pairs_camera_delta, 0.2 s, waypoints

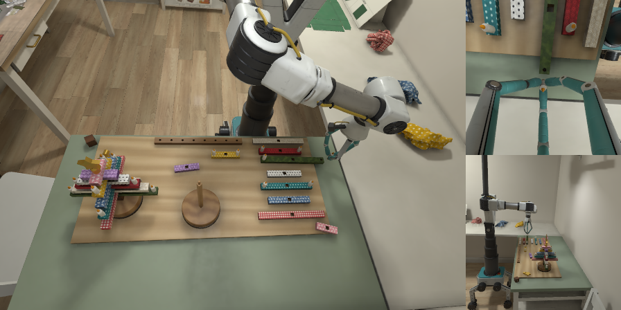R 351 1 832, -9 51 85, 39 -77 50, 7, tips 0 -10 198, 8 5 198, -9 5 199. Base. Camera 740, 9 -51 -85

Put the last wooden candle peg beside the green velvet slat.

position x=-19 y=+0 z=+1 rotation rx=+0.1 ry=+0.0 rz=+0.0 grip=-7 thumb thumb_x=+0 thumb_y=+8 thumb_z=-3 index index_x=-12 index_y=-6 index_z=-5 middle middle_x=+12 middle_y=-6 middle_z=-5 | base forward=+0 left=+0 turn_left=+0.0
